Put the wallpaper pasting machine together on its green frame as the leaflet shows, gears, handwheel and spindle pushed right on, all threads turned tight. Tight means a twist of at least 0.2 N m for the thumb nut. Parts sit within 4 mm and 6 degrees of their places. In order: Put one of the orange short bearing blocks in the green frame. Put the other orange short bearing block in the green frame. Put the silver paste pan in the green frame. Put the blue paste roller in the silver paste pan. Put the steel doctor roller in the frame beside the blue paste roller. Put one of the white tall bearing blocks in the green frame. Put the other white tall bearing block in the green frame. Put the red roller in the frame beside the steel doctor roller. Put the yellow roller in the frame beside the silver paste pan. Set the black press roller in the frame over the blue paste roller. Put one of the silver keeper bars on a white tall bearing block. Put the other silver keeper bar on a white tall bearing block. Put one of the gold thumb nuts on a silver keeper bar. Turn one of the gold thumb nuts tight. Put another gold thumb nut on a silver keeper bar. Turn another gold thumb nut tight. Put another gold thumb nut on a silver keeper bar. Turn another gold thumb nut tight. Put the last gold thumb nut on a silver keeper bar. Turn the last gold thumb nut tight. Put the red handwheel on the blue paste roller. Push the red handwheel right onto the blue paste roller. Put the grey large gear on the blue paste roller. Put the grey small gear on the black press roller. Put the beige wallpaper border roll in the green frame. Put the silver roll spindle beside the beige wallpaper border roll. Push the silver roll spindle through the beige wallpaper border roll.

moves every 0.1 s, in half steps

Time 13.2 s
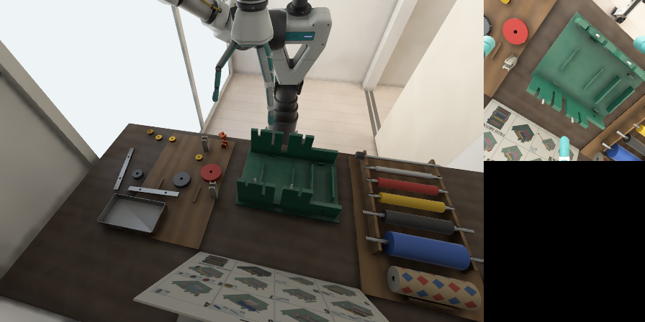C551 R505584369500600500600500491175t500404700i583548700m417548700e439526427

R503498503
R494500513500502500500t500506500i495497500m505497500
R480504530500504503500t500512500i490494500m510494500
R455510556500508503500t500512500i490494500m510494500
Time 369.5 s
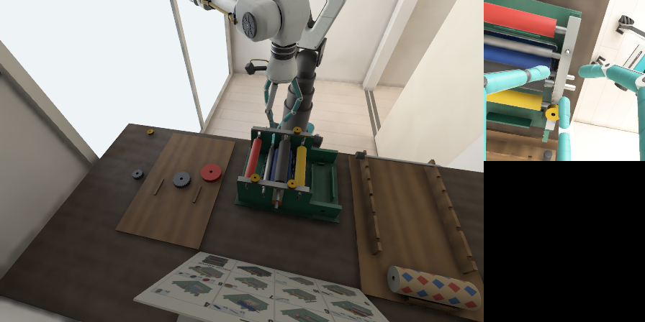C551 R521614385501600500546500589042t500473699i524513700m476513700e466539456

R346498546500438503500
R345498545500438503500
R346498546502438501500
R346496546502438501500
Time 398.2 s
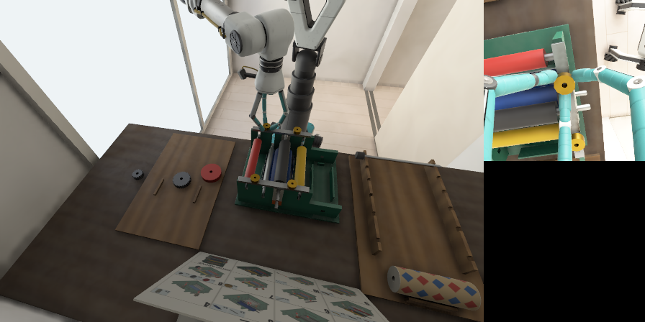C551 R517623385500600500585500552021t500484699i515508699m486509699e465542457

R503496500499644502500t500509497i486494495m513491495
R503498500499644502500t500510497i486493495m514490494
R504496501500644500500t500511496i483492493m516489493
R503496503498644499500t500509497i486494495m513491495
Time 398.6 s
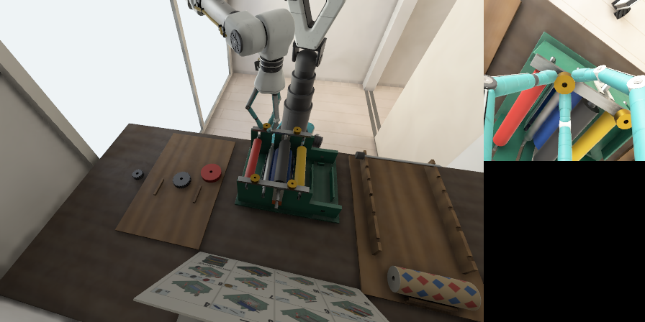C551 R517623385500600500597500475020t500484699i515508699m486509699e466540457

R502496501500636500500t500510497i484493494m515490494
R502496501500598500500t500512496i482492493m517488493
R503496500500556500500t500509497i486494495m513490495
hold
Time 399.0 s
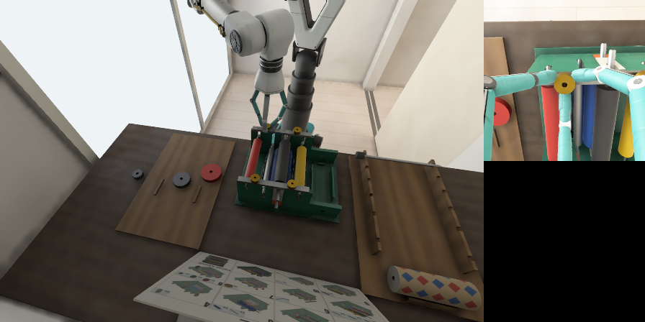C551 R517623385500600500572500431020t500484699i515508699m486509699e466538457

Rm512491495
hold
hold
R503496503500498500500t500505499i493497498m506495498
R503496503500492500500t500501500i500500501m500500501
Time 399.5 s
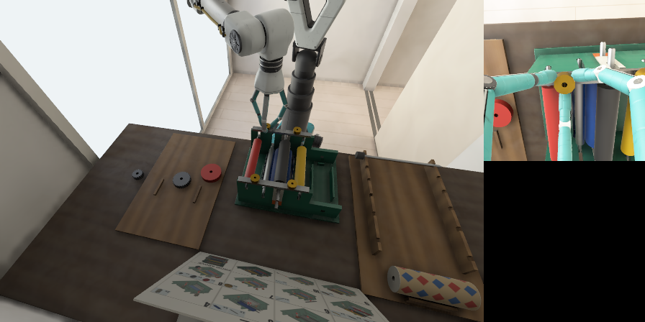C551 R517623385500600500570500429022t500483699i515508699m486509699e466538457

R504496501500474500500t500499500i501500500m499500500
R503498500500450500500t500498500i501501500m499501500
R503498500500412500500t500498499i502501499m499501499
R502498501500380500500t500498499m498501499
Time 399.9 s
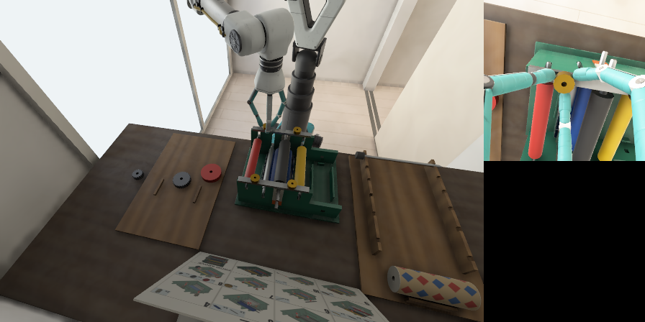C551 R517622385500600500589500455026t500480698i517509699m484510699e466539457

R502498501500360503500t500497500i503501500m497501500
R503498503500350503500i502501500m497502500
R504498501500348500500t500498501i502502501e498510499
R504498501500346500500m498501500
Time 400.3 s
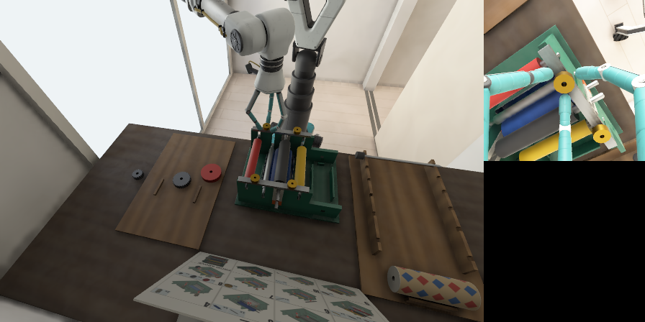C551 R517622385500600500594500535033t500477699i520511699m481512699e465541457

R502500501500346500500t500499500
R502498501500346500500t500499500
R503498503502346501500
R503498500500346500500
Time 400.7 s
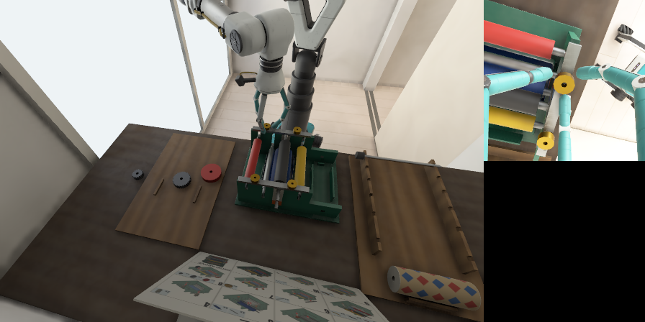C551 R517622385500600500535500594035t500476699i520512700m480512699e465543457

R503498500500346500500
R503498500500346500500
R502498501500346500500e499504502
R503498503500346500500
